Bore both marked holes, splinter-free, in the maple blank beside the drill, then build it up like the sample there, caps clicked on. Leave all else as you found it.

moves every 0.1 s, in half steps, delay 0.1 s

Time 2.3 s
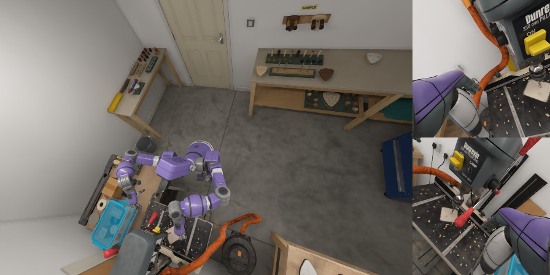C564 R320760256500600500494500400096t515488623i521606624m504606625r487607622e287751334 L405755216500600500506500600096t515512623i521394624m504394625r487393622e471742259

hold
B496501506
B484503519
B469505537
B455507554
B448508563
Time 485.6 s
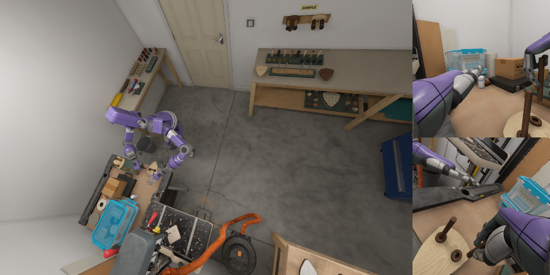C564 R248856334500600500508500400004t516535624i523554625m506555626r490542558e193839403 L281862313435575510554537576030t556396574i527356597m504347602r482356597e384809363

R506552501
hold
hold
hold
R502508498
R503514495
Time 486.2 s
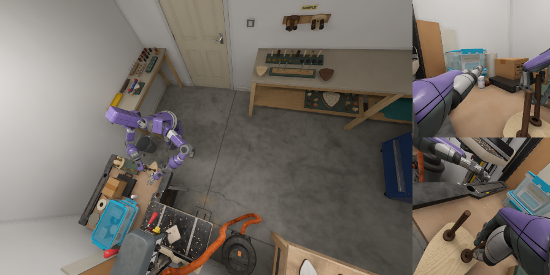C564 R250864334500600500508500400004t516535624i523554625m506555626r490542558e196844406 L281862313435575510554537576030t556396574i527356597m504347602r482356597e384809363

R501516496
R498512498
hold
R500502500
hold
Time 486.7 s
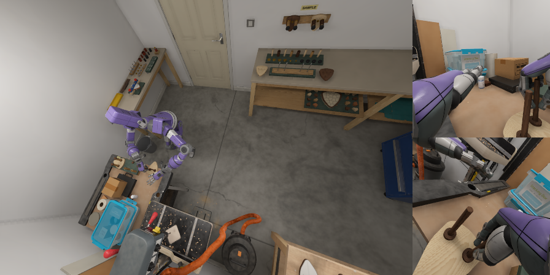C564 R250867333500600500508500400004t516535624i523554625m506555626r490542558e196845407 L280862313435575510554537576030t556396574i527356597m504347602r482356597e384809363

hold
R500500500
hold
R498500500
R496500499
R496500499
R498502500t499507498m500495497
R500504500
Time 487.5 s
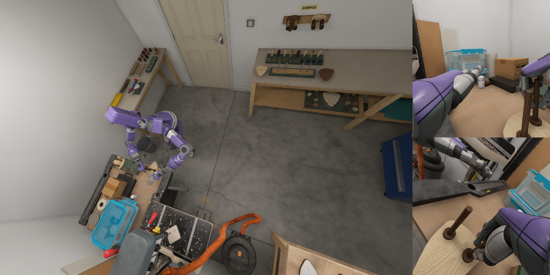C564 R249867333500600500508500400004t516535624i523554625m506555626r490542558e196845407 L280862313435575510554537576030t556396574i527356597m504347602r482356597e384809363

R500506500
hold
hold
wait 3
R500498500
R502496502
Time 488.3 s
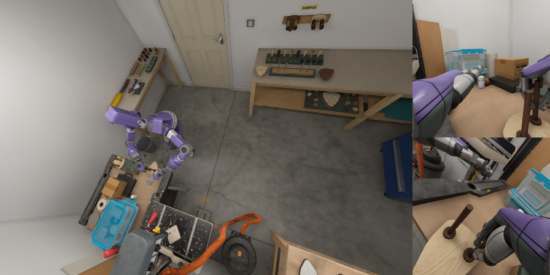C564 R249868333500600500508500400004t515535624i523554625m506555625r490542558e196845408 L280862313435575510554537576030t556396574i527356597m504347602r482356597e384809363

hold
R502502500
R500504500
R500506500
hold
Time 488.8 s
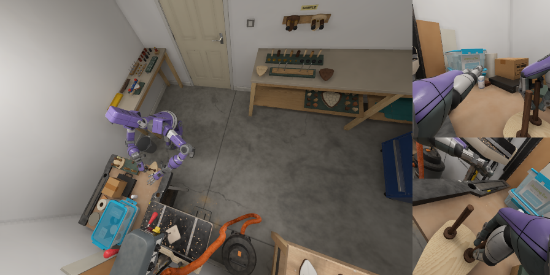C564 R249869333500600500508500400004t515535624i523554625m506555625r490542558e196845408 L280862313435575510554537576030t556396574i527356597m504347602r482356597e384809363

R500504500
hold
hold
R500504502
R500506502t499506499i500498500m500497499
Rt500502500i500499500m500499500
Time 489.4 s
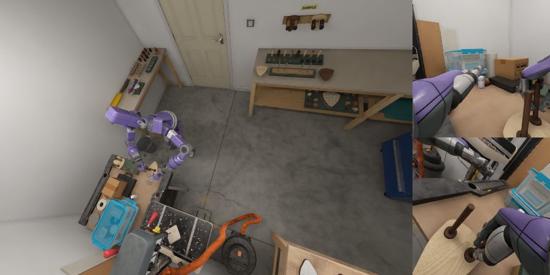C564 R249869333500600500508500400004t515535624i523554625m506555625r490542558e196845408 L280862313435575510554537576030t556396574i527356597m504347602r482356597e384809363

Rt500499500i500501500m500501500
R500504500i500502500m500501500
Rt500498500i500503500m500502500
Rt500498500i500503500m500503500
Rt500495500i500507500m500508500r500500501
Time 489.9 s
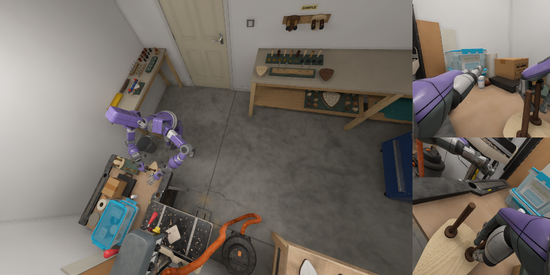C564 R249870333500600500508500400008t515533625i524557625m506557625r490542558e196845408 L280862313435575510554537576030t556396574i527356597m504347602r482356597e384809363

Rt500493500i500510500m500510500r500499504
Rt500495500r500499505
Rr500499505
Rr500499504
Rr500499503
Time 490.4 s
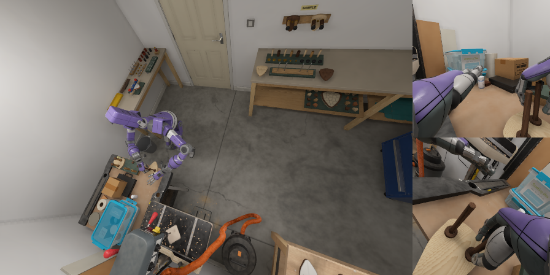C564 R249870333500600500508500400025t515527625i524567625m506567625r490541564e196845408 L280862313435575510554537576030t556396574i527356597m504347602r482356597e384809363

R500496500
R500470500r500500501
R500442500
R500416498e494468462
R498406498t500498500i500502500m500502500
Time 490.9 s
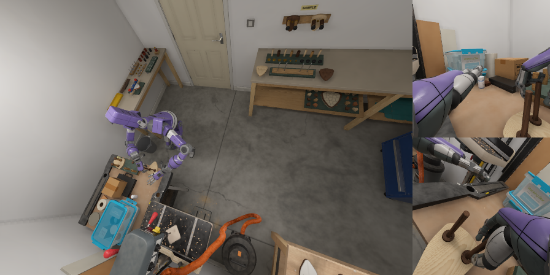C564 R249862333500600500508500400025t515526625i524567625m506567625r490540566e196844406 L280862313435575510554537576030t556396574i527356597m504347602r482356597e384809363

R483416498t500494500i500506500m500506500
R464436495t500495500
R439468493
R420496491
R410510491
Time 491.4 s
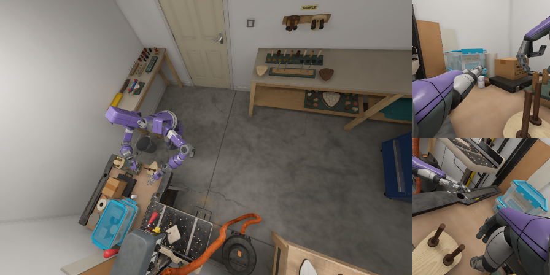C564 R240846332500600500508500400036t515521625i524573625m506573625r490540566e192835400 L281862313435575510554537576030t556396574i527356597m504347602r482356597e384809363

R410512491
R408512489
R412510488
R416510490
R431508492
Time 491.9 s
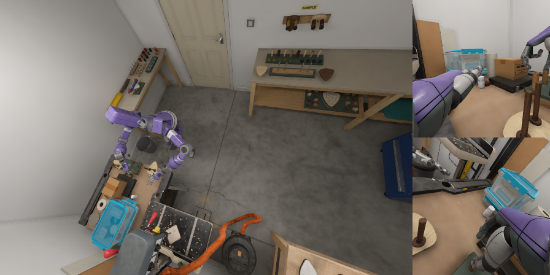C564 R215849329500600500508500400036t515521625i524573625m506573625r490540566e180832413 L280862313435575510554537576030t556396574i527356597m504347602r482356597e384809363

R458504497
hold
hold
hold
hold
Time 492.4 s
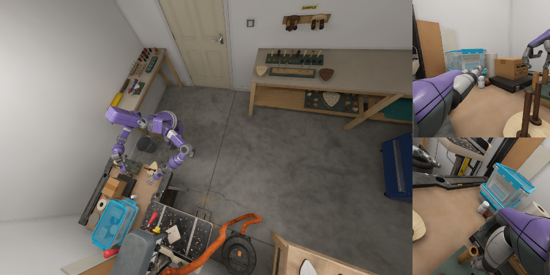C564 R209849329500600500508500400036t515521625i524573625m506573625r490540566e178831415 L280862313435575510554537576030t556396574i527356597m504347602r482356597e384809363

hold
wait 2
Le501510506
hold
Le502520510
hold
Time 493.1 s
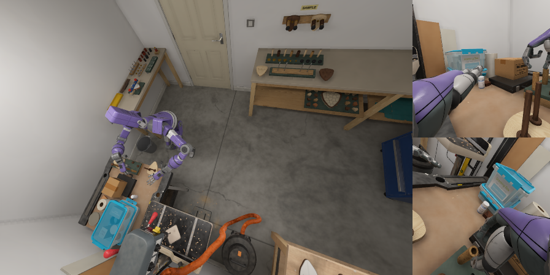C564 R210849329500600500508500400036t515521625i524573625m506573625r490540566e178831415 L281862313435575510554537576030t556396574i527356597m504347602r482356597e384810363

Le501528514
Le500532518
Le498536519
Le498536519
Le496540521
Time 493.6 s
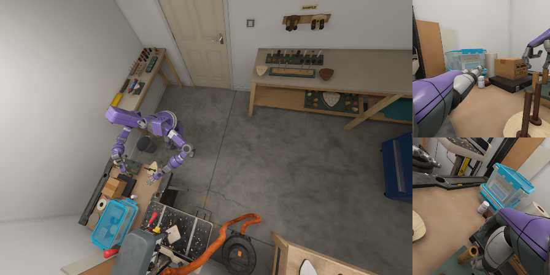C564 R210849329500600500508500400036t515521625i524573625m506573625r490540566e178831415 L281862313435575510554537576030t556396574i527356597m504347602r482356597e384817367

L498498500e493542522
Le489546525
L497502503498500498500e489544523
L487506507494494491500e490528512
L472506514489488486500
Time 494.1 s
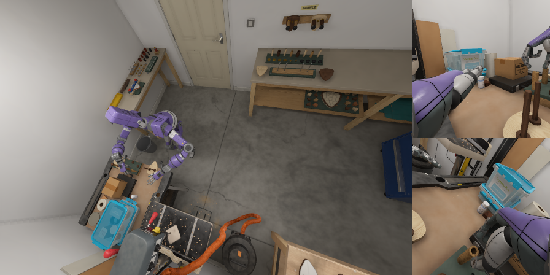C564 R210849329500600500508500400036t515521625i524573625m506573625r490540566e178831415 L280862314436576509554537576030t556396574i527356597m504347602r482356597e382828373

L461504519482484481500
L457506520479480478500
L456506516479476478500
L458506513479476478500
L456506516478476476500
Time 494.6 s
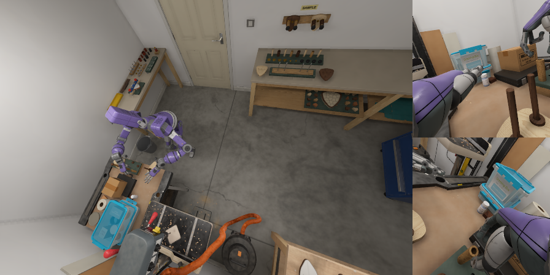C564 R210849329500600500508500400036t515521625i524573625m506573625r490540566e178831415 L270864317451586486547540579030t556396574i527356597m504347602r482356597e373843378

L457506518478476476500
L455508518478476476500
L459510517479478478500e420540519
L466522513484484481500e437528520
L475530509487488486500e454520522
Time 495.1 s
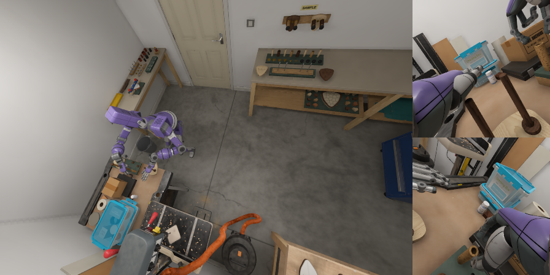C564 R209849329500600500508500400036t515521625i524573625m506573625r490540566e178831415 L260866321474589462539546580030t556396574i527356597m504347602r482356597e351858385

L487530505492494491500
L498524502497498497500
L510514498
L513508495
L511516496
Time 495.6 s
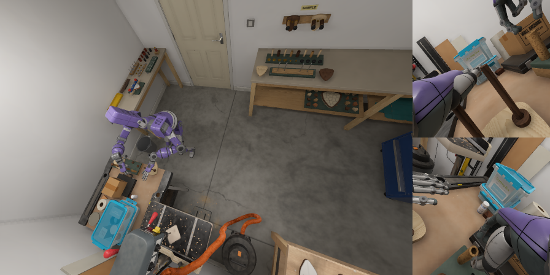C564 R210849329500600500508500400036t515521625i524573625m506573625r490540566e178831415 L259872321480588457538547580030t556396574i527356597m504347602r482356597e346861389

L508524498
L504532499
L502540500
L502546500
L502550500
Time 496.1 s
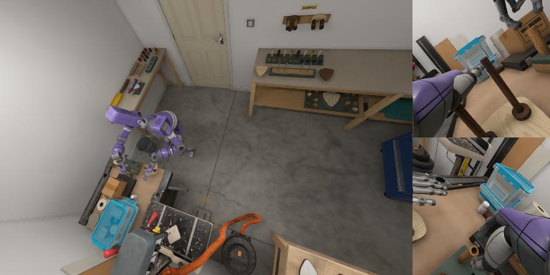C564 R210849329500600500508500400036t515521625i524573625m506573625r490540566e178831415 L260874321480588458538547580030t556396574i527356597m504347602r482356597e347861390

L502542500
hold
hold
R499500496 L502528498
L502504498
L502474498e503496493
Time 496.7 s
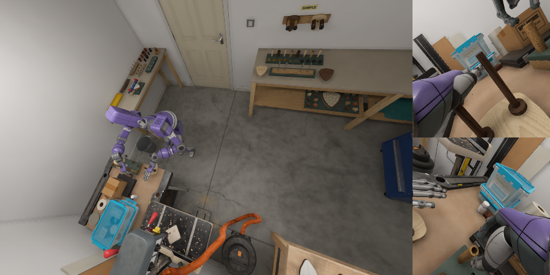C564 R210849329500600500508500400036t515521625i524573625m506573625r490540566e178831415 L260876321481589459539545580030t556396574i527356597m504347602r482356597e347861390

L491444498e492494483
L478432503e475496477
L447456511
L419486515
L417512516
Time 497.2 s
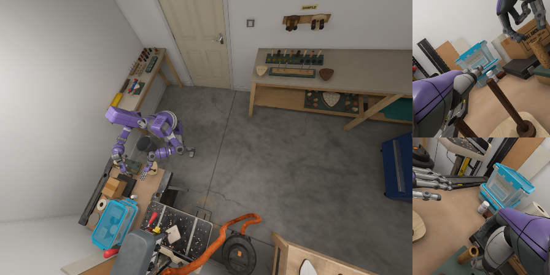C564 R210849329500600500508500400036t515521625i524573625m506573625r490540566e178831415 L253865323480588458538547580030t556396574i527356597m504347602r482355597e336862386

L437528514
L467532507
L491532504
L500530500e509500504
L502528500
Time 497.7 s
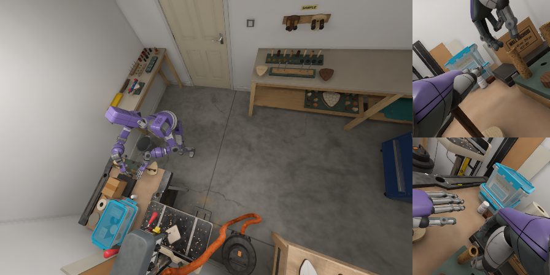C564 R210849329500600500508500400036t515521625i524573625m506573625r490540566e178831415 L242871325480588457538547580030t556396574i527356597m504347602r482355597e329863389

L504530499
L504538501
L506542501
L506540499
L504534499
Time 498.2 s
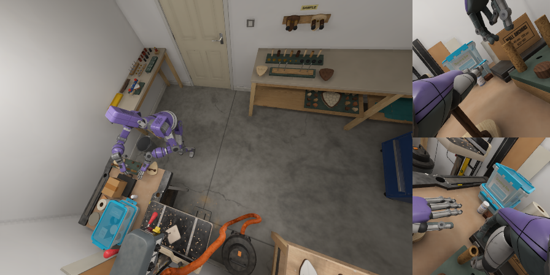C564 R210849329500600500508500400036t515521625i524573625m506573625r490540566e178831415 L242876325480588458538547580030t556396574i527356597m504347602r482355597e330863390

L504532499
hold
hold
L502502500
L504474499498500502500
